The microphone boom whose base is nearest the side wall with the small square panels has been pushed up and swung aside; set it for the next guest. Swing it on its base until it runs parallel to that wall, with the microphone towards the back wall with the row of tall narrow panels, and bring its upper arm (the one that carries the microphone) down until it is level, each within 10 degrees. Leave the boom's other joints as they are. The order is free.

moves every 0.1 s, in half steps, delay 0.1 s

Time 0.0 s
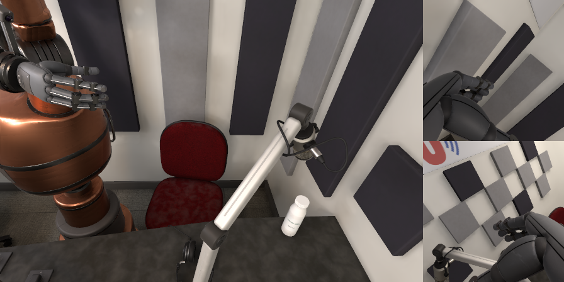C538 R455545341587520544546497411081t513490603i518589604m503590605r489590602e401481391 L399522524588507453454490412081t513510603i518411604m503411605r489410602e300484474

hold
R502500500
R508504501498498504500
R520512500497494510500
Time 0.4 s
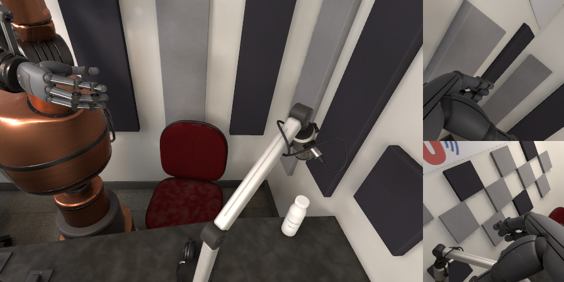C538 R455545341588520544546497411081t513490603i518589604m503590605r489590602e401481391 L399522524588507453454490412081t513510603i518411604m503411605r489410602e300484474

R532522500496492517500
R544528501495488523500
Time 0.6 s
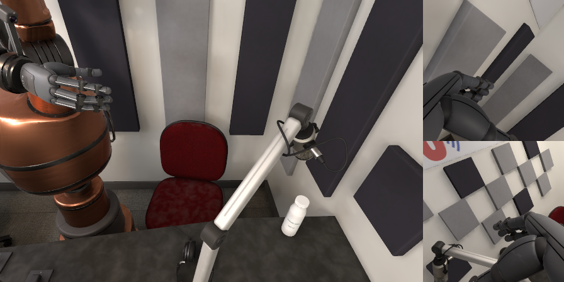C538 R457546342586523546548497412081t513490603i518589604m503590605r489590602e402481391 L399522524588507453454490412081t513510603i518411604m503411605r489410602e300484474

R555532504489486529500
R565536505486484532500
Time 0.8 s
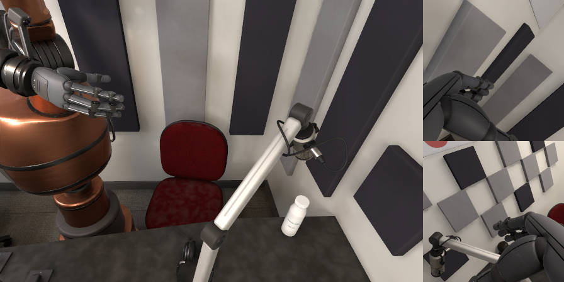C538 R462550342581531549552500414081t513490603i518589604m503590605r489590602e403481390 L399522524588507453454490412081t513510603i518411604m503411605r489410602e300484474

R573534506480484535500
R583530507474484535500
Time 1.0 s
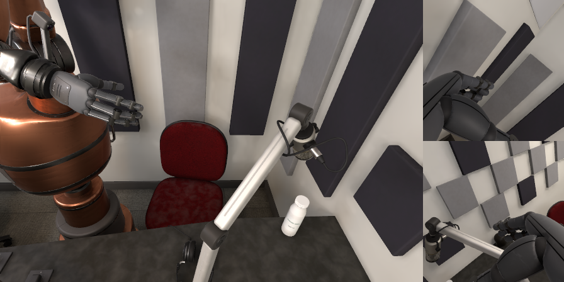C538 R468554342574543552557502418081t513490603i518589604m503590605r489590602e404482389 L399522524588507453454490412081t513510603i518411604m503411605r489410602e300484474

R591520508467486532500
R598508509463488526500
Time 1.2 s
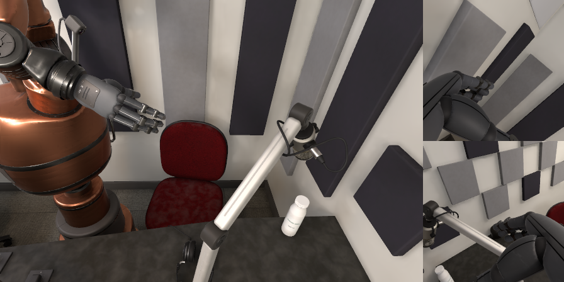C538 R477558343563558552562503421081t513490603i518589604m503590605r489590602e406482388 L399522524588507453454490412081t513510603i518411604m503411605r489410602e300484474

R600496509460494521500e524504501
R595490501462504516500e527506503
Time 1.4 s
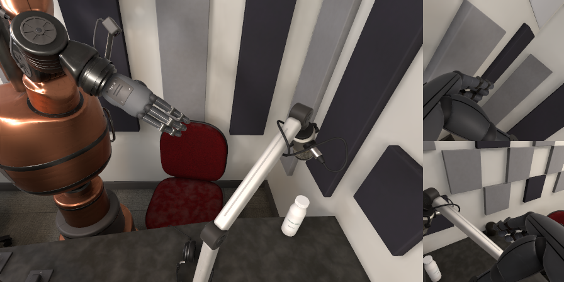C538 R488560344554571546566499424081t513490603i518589604m503590605r489590602e408483388 L399522524588507453454490412081t513510603i518411604m503411605r489410602e300484474

R588486498465512512500e526508499
R583482503471514507500
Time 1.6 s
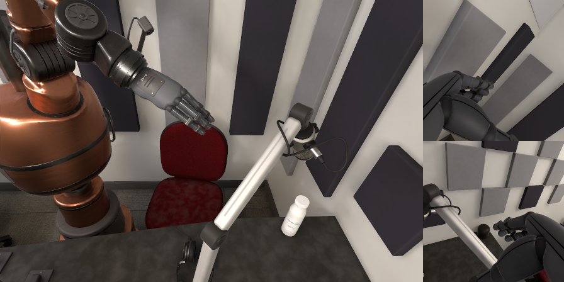C538 R498559343549580534565492425081t513490603i518589604m503590605r489590602e411483388 L399522524588507453454490412081t513510603i518411604m503411605r489410602e300484474

R573476508475516507500
R564472513476516505500
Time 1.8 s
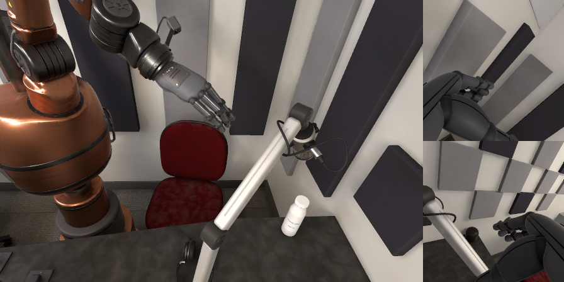C538 R508557343548585523562485423081t513490603i518589604m503590605r489590602e414484387 L399522524588507453454490412081t513510603i518411604m503411605r489410602e300484474

R554468518480516504500
R545470521484516504500
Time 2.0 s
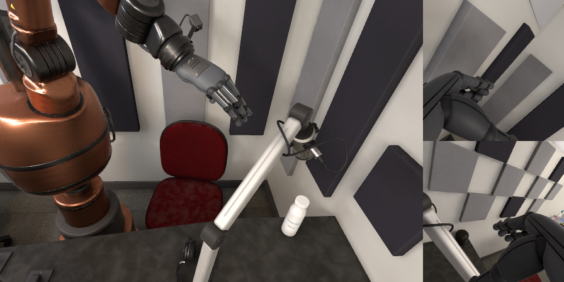C538 R515555345547587512558480421081t513490603i518589604m503590605r489590602e416485387 L399522524588507453454490412081t513510603i518411604m503411605r489410602e300484474

R535472522488514503500
R526476519492512501500
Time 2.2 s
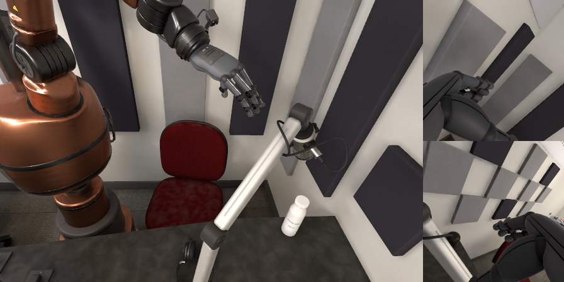C538 R520552347546589504553476419081t513490603i518589604m503590605r489590602e418486387 L399522524588507453454490412081t513510603i518411604m503411605r489410602e300484474

R518480516494508501500
R511486511496506500500
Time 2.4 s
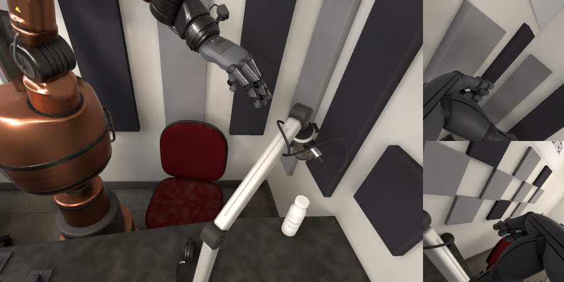C538 R523549349546589499549474417081t513490603i518589604m503590605r489590602e419486387 L399522524588507453454490412081t513510603i518411604m503411605r489410602e300484474

R507492507498504500500
hold
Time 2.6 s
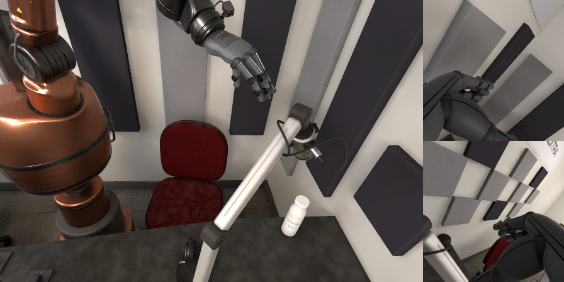C538 R525547350545589497548473416081t513490603i518589604m503590605r489590602e420487387 L399522524588507453454490412081t513510603i518411604m503411605r489410602e300484474

hold
hold
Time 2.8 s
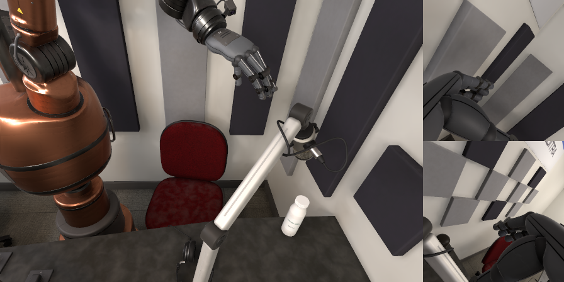C538 R525547351545589496547472416081t513490603i518589604m503590605r489590602e420487387 L399522524588507453454490412081t513510603i518411604m503411605r489410602e300484474

R504532483500498502500t500505501i500495501m500495500r500495500
R509566469502496504500
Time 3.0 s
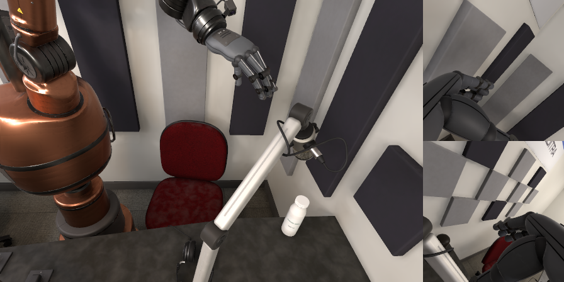C538 R525547351545589496547472416081t513490603i518589604m503590605r489590602e420487387 L399522524588507453454490412081t513510603i518411604m503411605r489410602e300484474

R516586462504496504500i500494501m500495500r500495500
R522594463504496504500t500506500i500495500m500495500r500495500
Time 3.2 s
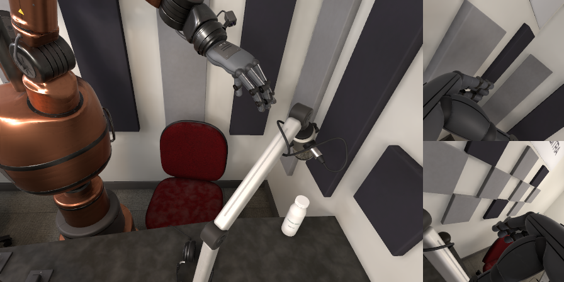C538 R526554347544590497549474417079t513493604i518585605m503586605r490586602e424489385 L398522524588507453454490412081t513510603i518411604m503411605r489410602e300484474

R525598471505494506500t500506500i500495500m500495500r500495500
R528594479505492506500t500505500i500496500m500495500r500495500
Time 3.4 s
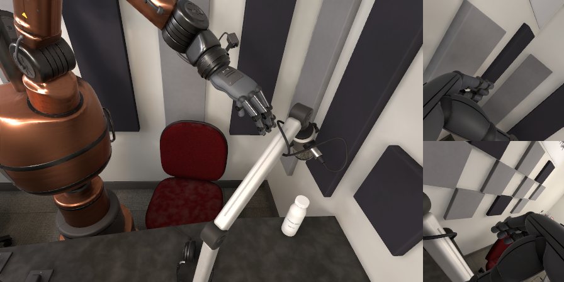C538 R528565343543590500550476417075t513496604i518582606m503584605r490584602e430493382 L399522524588507453454490412081t513510603i518411604m503411605r489410602e300484474

R529584487502494504500t500505500i500496500m500495500r500495500
R528572495502498502500t500506500i500496500m500495500r500495500
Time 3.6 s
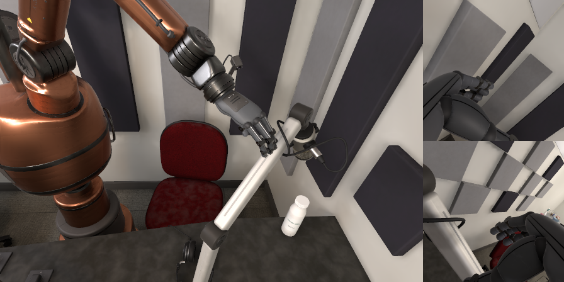C538 R531575341540591502553479418067t513500604i518579605m503580605r490580602e436498378 L399522524588507453454490412081t513510603i518411604m503411605r489410602e300484474

R522554501t500506500i500496500m500495500r500495500
R514534502500500500500t500505500i500496500m500495500r500495500
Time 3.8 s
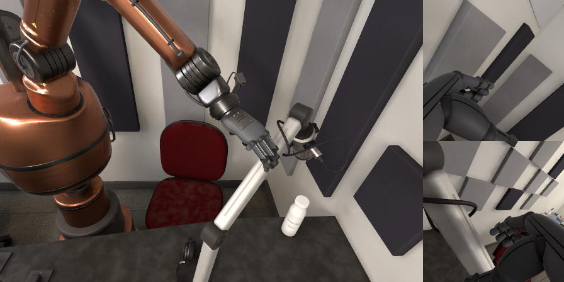C538 R534584340539592504555480419062t513503604i518576605m503577605r490577602e441503376 L399522524588507453454490412081t513510603i518411604m503411605r489410602e300484474

R506514501t500505500i500496500m500495500r500495500
Rt500505500i500496500m500495500r500495500
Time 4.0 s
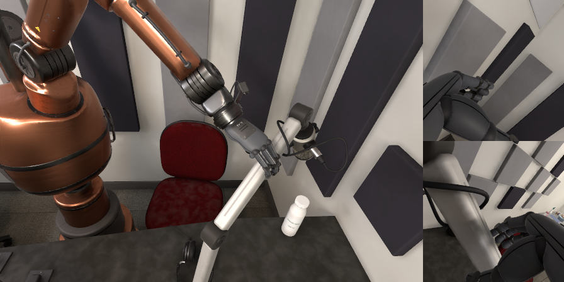C538 R536588340539592504555480419056t513506604i518574605m503574605r490574602e443506375 L399522524588507453454490412081t513510603i518411604m503411605r489410602e300484474

R498500500t500505500i500495500m500495500r500495500
Rt500504500i500495500m500495500r500495500
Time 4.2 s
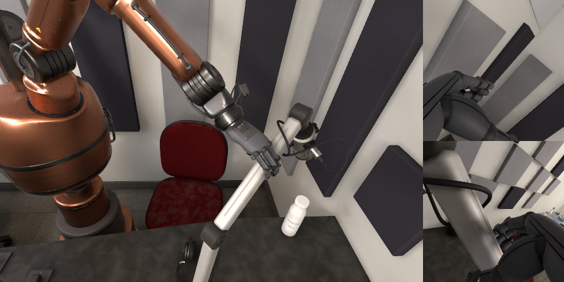C538 R536588340539592504555480419050t513509604i518571605m503571605r490571602e444506375 L399522524588507453454490412081t513510603i518411604m503411605r489410602e300484474

Rt500504500i500495500m500495500r500495500
Rt500504500i500495500m500495500r500498500
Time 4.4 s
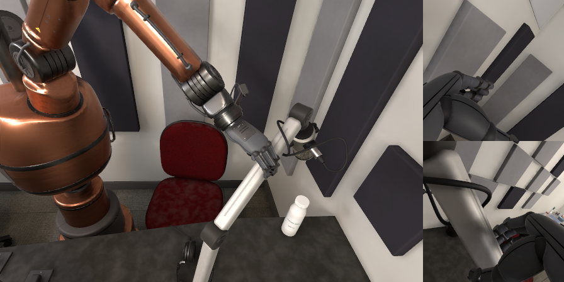C538 R536588340539592504555480419044t513511604i517568605m504568605r490568602e444506375 L399522524588507453454490412081t513510603i518411604m503411605r489410602e300484474

Rt500504500i500495500m500495500r500501500
Rt500504500i500495500m500499500r500501500
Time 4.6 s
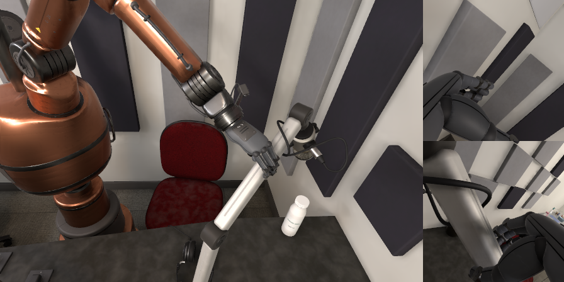C538 R536589340539592504555480419039t513513604i517565605m504566605r490567602e444506375 L399522524588507453454490412081t513510603i518411604m503411605r489410602e300484474

Rt500504500i500497500
Rt500504500i500500499m500501500
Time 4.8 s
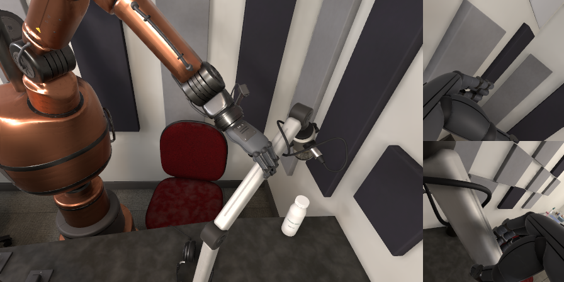C538 R536589340539592504555480419036t513516604i517563606m504565606r490568602e444506375 L399522524588507453454490412081t513510603i518411604m503411605r489410602e300484474

Rt500504500
Rt500504500
Rt500504500i500501500
